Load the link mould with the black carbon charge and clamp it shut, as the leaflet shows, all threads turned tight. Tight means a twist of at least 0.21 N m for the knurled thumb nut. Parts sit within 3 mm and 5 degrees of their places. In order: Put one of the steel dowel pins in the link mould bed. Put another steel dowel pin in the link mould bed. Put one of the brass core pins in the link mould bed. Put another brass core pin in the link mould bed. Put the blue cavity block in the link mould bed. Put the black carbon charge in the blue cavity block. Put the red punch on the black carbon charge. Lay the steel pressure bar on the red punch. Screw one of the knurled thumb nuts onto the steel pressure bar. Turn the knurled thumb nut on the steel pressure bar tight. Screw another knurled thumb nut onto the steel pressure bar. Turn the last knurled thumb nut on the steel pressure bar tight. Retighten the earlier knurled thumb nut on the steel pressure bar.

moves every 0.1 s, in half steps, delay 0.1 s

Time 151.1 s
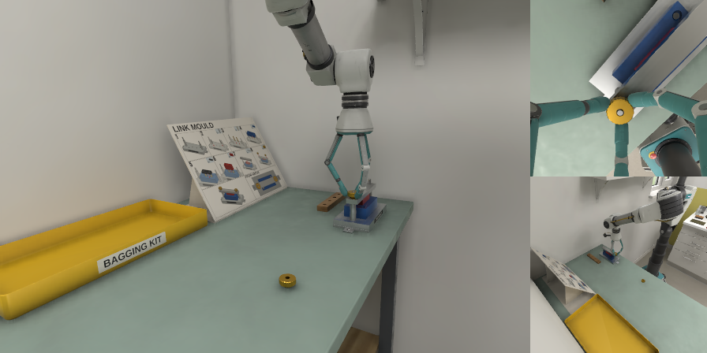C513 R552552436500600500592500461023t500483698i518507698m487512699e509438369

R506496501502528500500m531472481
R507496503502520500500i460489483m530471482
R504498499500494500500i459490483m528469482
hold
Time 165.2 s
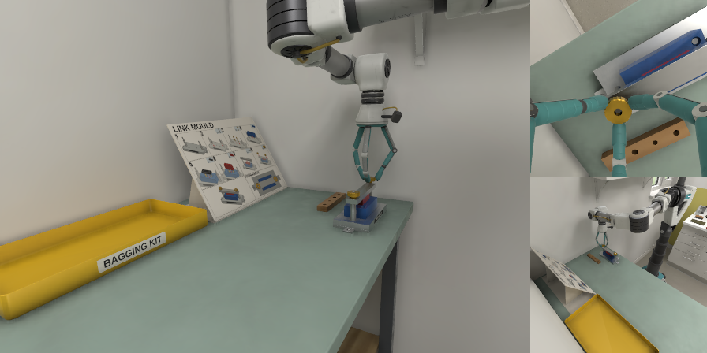C513 R573550467500600500401500514024t500481698i516509698m485510698e517462399

R504498499500642502500
R504500499500642502500
R504498499500642502500
R504498499500642500500
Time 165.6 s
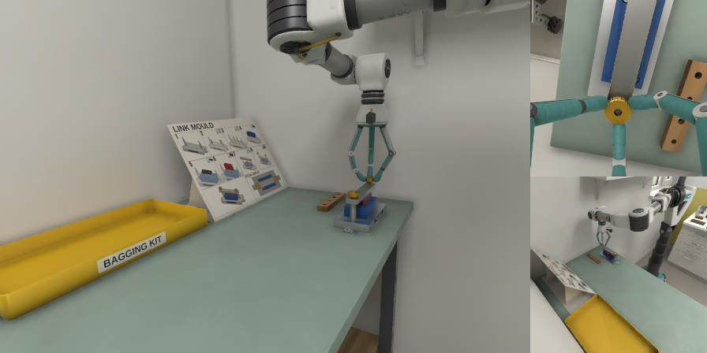C513 R573550468500600501445499583025t500480698i516509698m484510698e517460399

R504498499500642500500
R504498499500642502500
R504498499500644502500
R504498497500644502500e503498506
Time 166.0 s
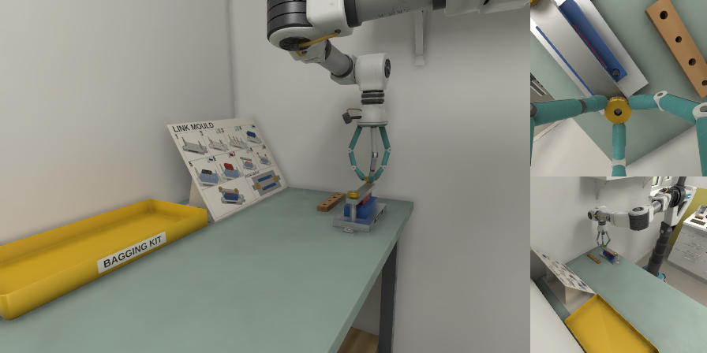C513 R573550468500600501527499596025t500480698i516509698m484510698e517459400

R504498497498644500500
R504498497500642500500
R504498497500642500500
R504498497500642502500
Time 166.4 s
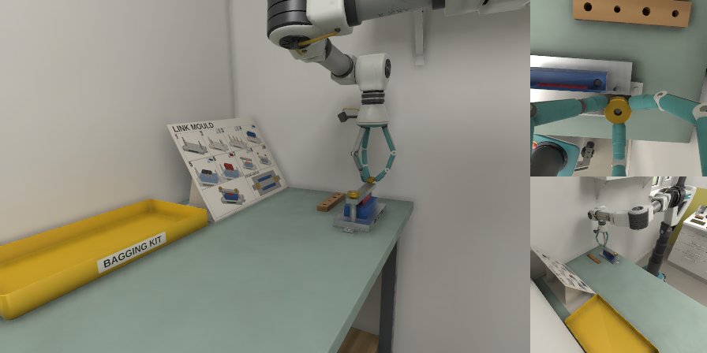C513 R573550467500600500591500542025t500480698i516509698m484509698e517458400

R504498497500642502500
R504498497500642502500
R502498498500642500500
R502498498500644500500e500502500
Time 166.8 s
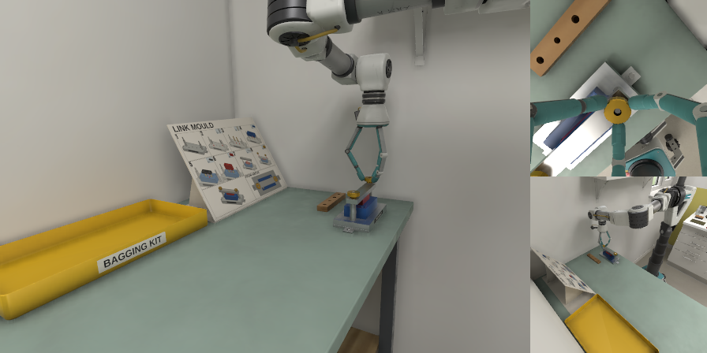C513 R573550467499600500591501460025t500480698i516509698m484509698e517457401

R502498498500644500500
R502498498500642500500
R502498498500642500500
R502498498500634502500
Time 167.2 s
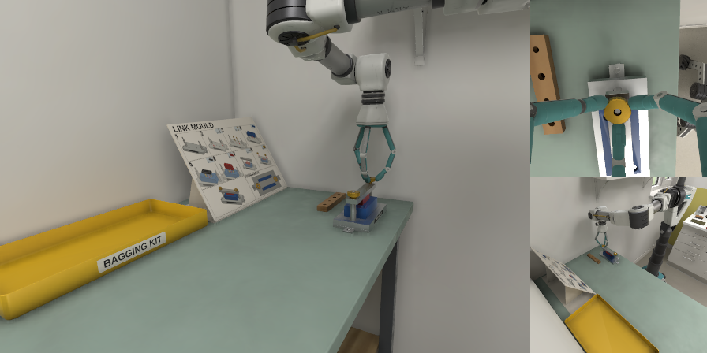C513 R573551467500600501529501404025t500480698i516509698m484509698e517457400

R502498498500596502500
hold
R502498500
hold
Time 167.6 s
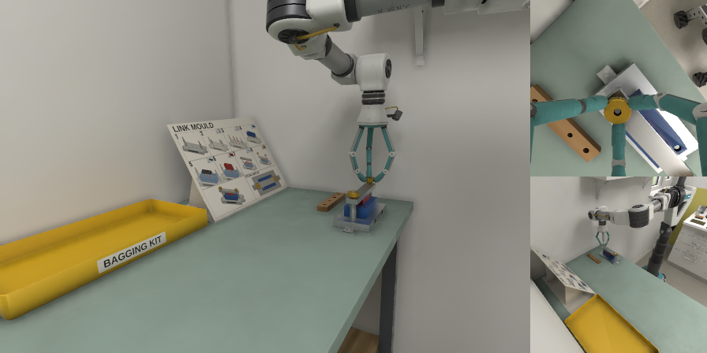C513 R573551467500600501477501403025t500480698i516509698m484509698e517456400

hold
Rt500505499i492496498m506497498
R502498500500490500500t500502500i497498500m502499500
R502498500500452500500t500499500i501500500m499500500
R502498500500410500500t500499500i501501500m499501500
R502500498500378500500
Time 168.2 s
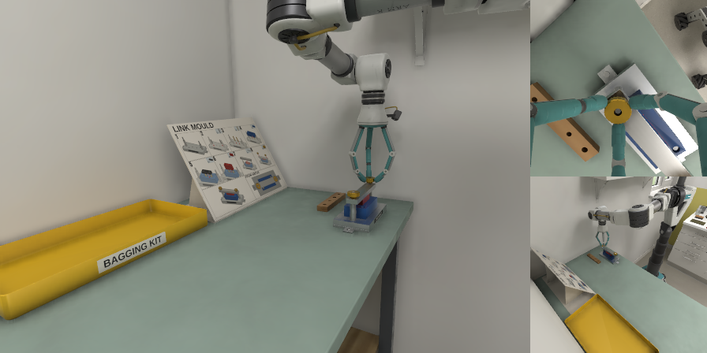C513 R573550467500600501485501401027t500479698i516510698m483509698e517456400

R502498498500364500500
R502498498500360500500e500510500
R502498500500360500500
R502498500500360500500
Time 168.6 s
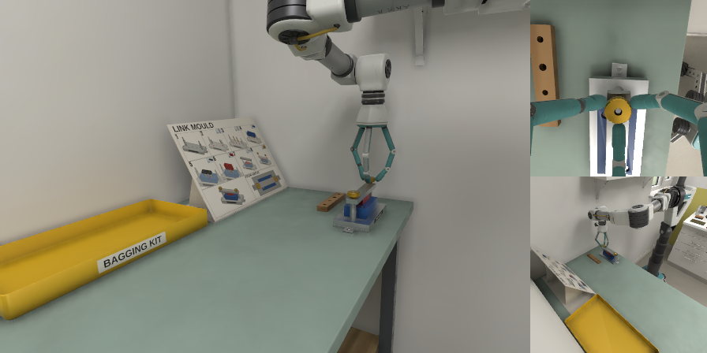C513 R573551467500600500558500419029t500479698i518511698m483510698e517456400

R502498500500360500500
R502498500500360500500t500501500
R502498500500360500500i499498499
R502498498500360500500
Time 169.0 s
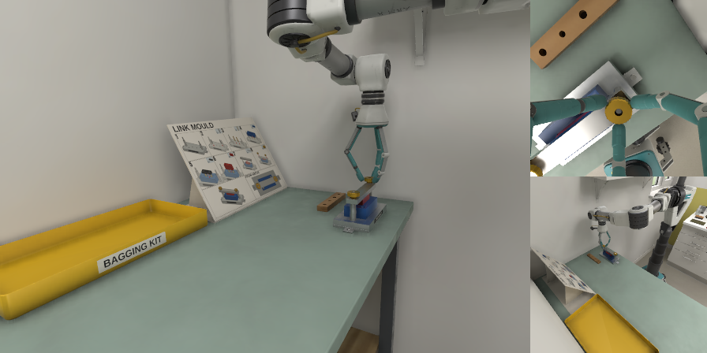C513 R573551467500600500599500489029t500479698i518511698m482510698e517457400

R502498498500360500500i500499500e500512498
R502498498500360500500
R502498500500360500500i499499500
R502498500500360500500
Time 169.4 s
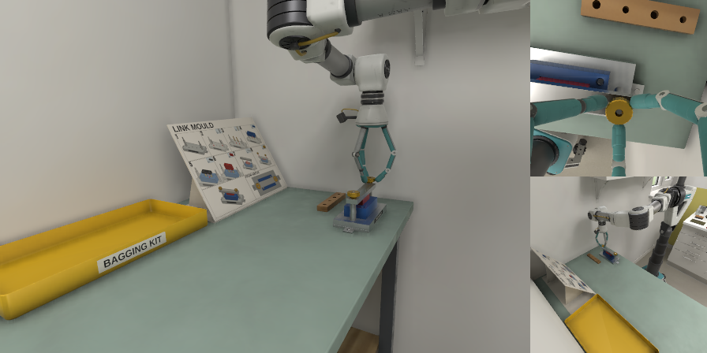C513 R573551467500600500574500567029t500479698i518511698m482511698e517459400

R502498500500360500500
R502498498500358500500m501499500
R502498498500358500500
R502498498500360500500
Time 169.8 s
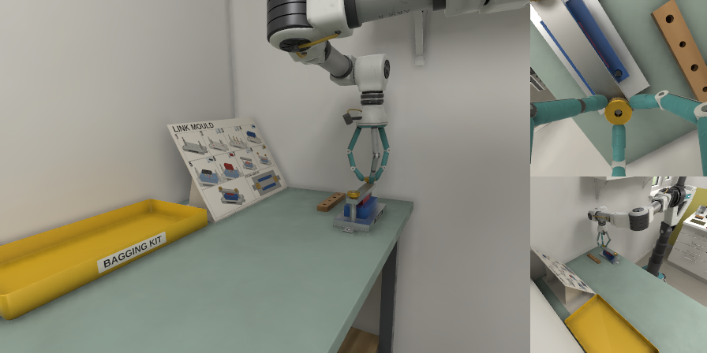C513 R573551467501600500499500600028t500479698i517510698m482510698e517459400

R502498500500360500500
R502496500498360500500
R502496498498360500500e503510504
R504498497500360500500
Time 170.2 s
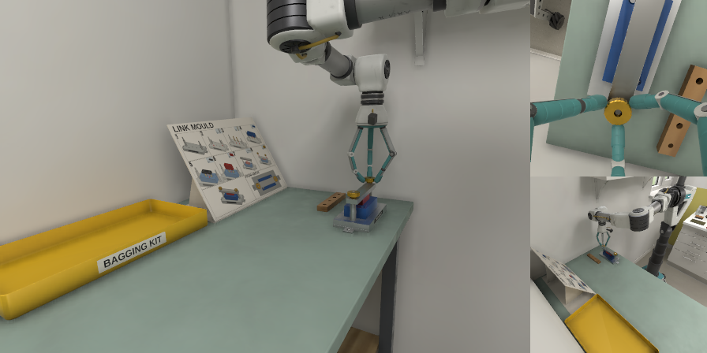C513 R573551467500600500424500565028t500479698i517510698m482510698e517460399

R502498500500360500500
R502498498500360500500m502500499
R502498500500366500500
R502498498500406500500m501500500
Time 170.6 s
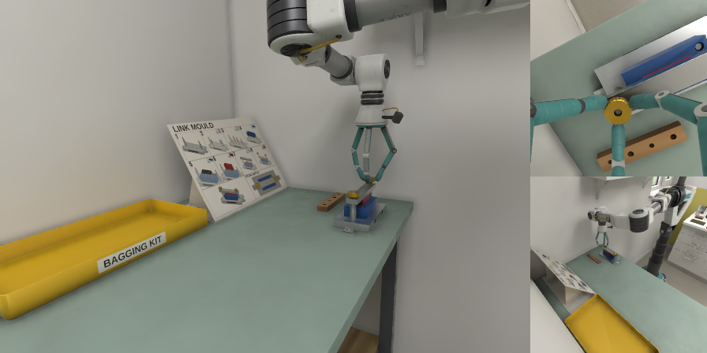C513 R573551467500600500403500477028t500479698i517510698m482510698e517462399

R502498498500452500500
hold
hold
hold
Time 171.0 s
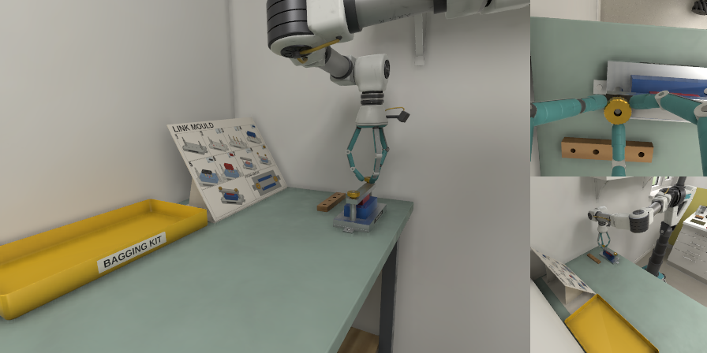C513 R573551467500600500415500448028t500479698i517510698m483510698e517462399

R504496499t500497501i500500501m500500501
R504496499500502502500t500502500i496498500m504498500
R504498499500504502500t500509498i489493497m511493497
R504498499500512500500t500515495i483490493m518490493
R504498499500546500500t500512496
R502498500500588500500
